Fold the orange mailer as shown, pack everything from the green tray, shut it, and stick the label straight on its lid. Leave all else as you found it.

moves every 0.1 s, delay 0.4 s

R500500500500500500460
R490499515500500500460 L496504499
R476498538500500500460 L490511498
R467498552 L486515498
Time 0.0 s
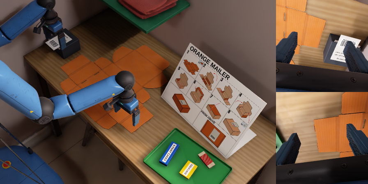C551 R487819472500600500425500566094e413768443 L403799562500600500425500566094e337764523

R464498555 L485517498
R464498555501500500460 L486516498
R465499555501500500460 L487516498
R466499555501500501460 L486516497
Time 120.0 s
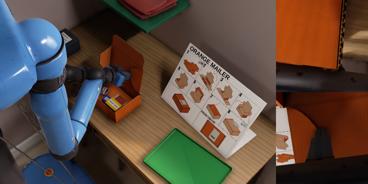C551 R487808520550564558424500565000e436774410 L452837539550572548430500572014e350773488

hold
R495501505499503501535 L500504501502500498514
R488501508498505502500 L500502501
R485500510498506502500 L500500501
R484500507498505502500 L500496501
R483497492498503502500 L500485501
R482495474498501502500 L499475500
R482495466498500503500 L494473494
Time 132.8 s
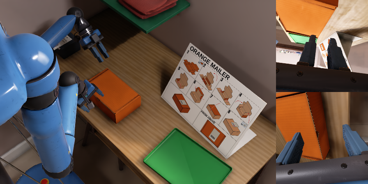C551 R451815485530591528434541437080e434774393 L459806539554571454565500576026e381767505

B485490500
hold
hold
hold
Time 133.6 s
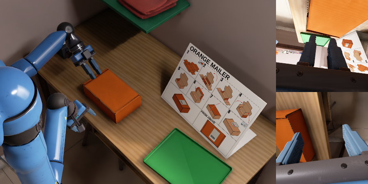C551 R446815463530591528434541437080e428774368 L453806517554571454565500576026e374767480

hold
hold
R500501501 L500501501
R500506500e500506500 L500506500e500506500
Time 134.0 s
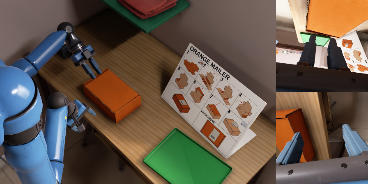C551 R446815463530591528434541437080e428774368 L453806517554571454565500576026e374767480

R500512499e500513500 L500512499e500513500
R500515499e500517500 L500515499e500517500
R500511500e500513500 L500511500e500513500
hold
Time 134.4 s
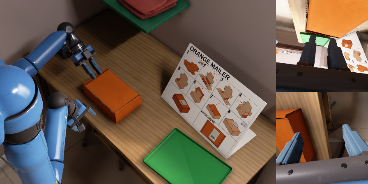C551 R446816463530591528434541437080e428774368 L453806517554571454565500576026e374767480

hold
hold
hold
hold
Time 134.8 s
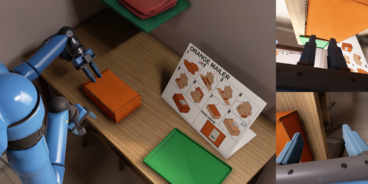C551 R446821463530591528434541437080e428780368 L453812517554571454565500576026e374773480

R505499502500502501460 L512507503504489505500
R510498504500505503460 L523514506507477511500
R512497505501506504460 L526513508509473510500
R512496505501506503500 L524508512510472507500
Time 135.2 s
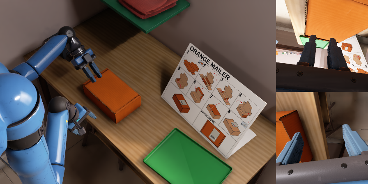C551 R446821463530591528434541437080e428780368 L453812517554571454565500576026e374773480

R512496505500506503500 L521503516510471504500
R511496505500505503460 L518499519510471500500
R511496505501505503460 L516495522510471496500
R511496505501506503460 L514490525510472493500
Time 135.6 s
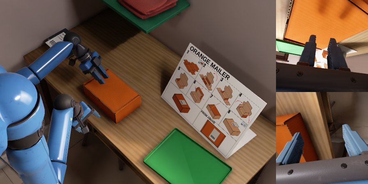C551 R450820465528592527428538442076e428780370 L462817520555581480538498593026e375774475

R511497505500506503500 L511483527510473490500
R511497505500505503500 L508478528510474486500
R512496505501506503500 L504474529510476483500
R511496506501506503500 L502471529510478481500
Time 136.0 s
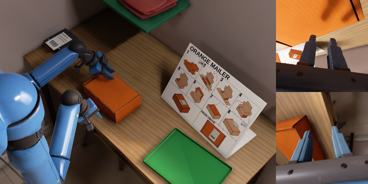C551 R455818467525593525422535448039e428780375 L470816529556581516495484599026e375775470

R511496506500506503500 L500467528510480479500
R511496505500505503500 L497465528510482477500
R512496505501505503500 L493463528510485475500
R512497505501506503500 L490462526509488473500
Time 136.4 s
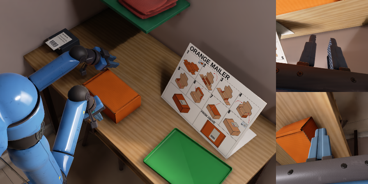C551 R460817470523594524416531456000e429780379 L473806542560564549455476586026e374776467

R511496505500506503500 L487465523507492472500
R510496505500505504500 L485469520504495471500
R511496506501505503500 L485476516498498471500
R512497505501506503500 L485483513493501471500
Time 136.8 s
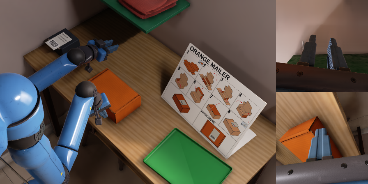C551 R465815472520595523411527463000e431779384 L471790554562532572428486568026e371777465

R511497505500506503500 L482489514490503471500
R511496505500505503500 L479492515489504473500
R508497504501504502500 L480494512492503480500
R505498503501503502500 L483496509494502486500
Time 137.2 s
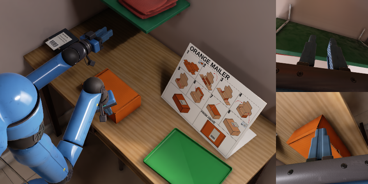C551 R470814475517596522407523471000e433778389 L465778562565504576425518563026e367778464

R504498502500502501500 L486497507495502489500
R505498502500502501500 L487497507495502490500
R505498502500502501500 L486498507495502490500
R506498503500503502500 L477499511493503486500
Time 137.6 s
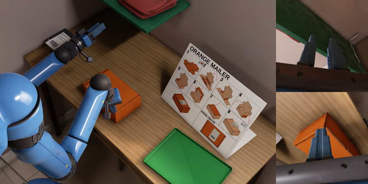C551 R474813477514597521404519478000e436777393 L457776567567490573440551562026e365778464

R509497504500505503500 L465501516490504481500
R511496505501506503500 L455505519489505480500
R511496506501506503500 L450509518490505483500
R511496505500505503500 L449516515490505488500
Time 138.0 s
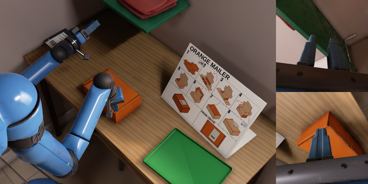C551 R476812478513597521403517481000e437777395 L450775570567484572452565559026e363779464

R511496505500505503500 L451523511490505493500
R511497505501506503500 L453528507489505495500
R512496506501506503500 L453531504487504496500
R512496505500505503500 L453533502486503497500
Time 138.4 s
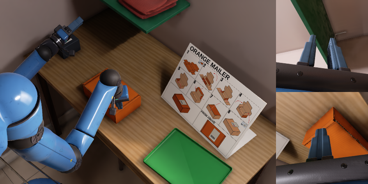C551 R481810480510597520401512490000e440775399 L430778578567477570477583550026e359779464

R511496505500505503500 L454534501485503498500
R511496505501506503500 L455534498483502497500
R511496506501506503500 L455534494482500497500
R511496506501506503500 L455535490482500497500
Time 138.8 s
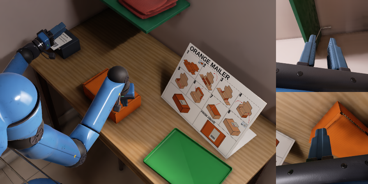C551 R486809483507598520400508499000e444774403 L409791580571484569486593535026e356779464

R511496505501505503500 L456534490482500496500
R508497503500504502500 L469524493487500497500
L488509498
hold
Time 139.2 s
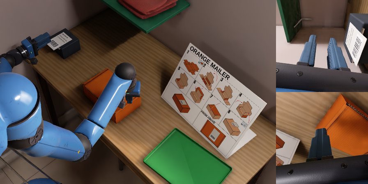C551 R491807485504598520400503507000e448771407 L388807578572499569492599510026e353779463

hold
hold
hold
hold
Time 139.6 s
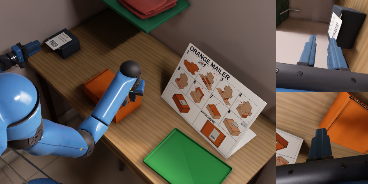C551 R494806487503598520401500512000e450769409 L378815575572506569496600495026e351779463

L499499500
hold
L500499500
hold
hold
